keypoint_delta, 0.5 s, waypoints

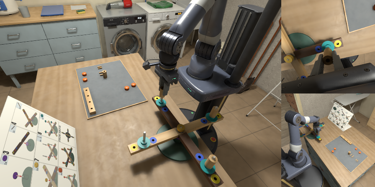R 111 465 531, -1 100 0, -40 0 92, 25. Base. Camera 636, 1 67 74, 100 -2 0

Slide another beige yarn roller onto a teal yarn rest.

R500532500491500523510501478 B500500500
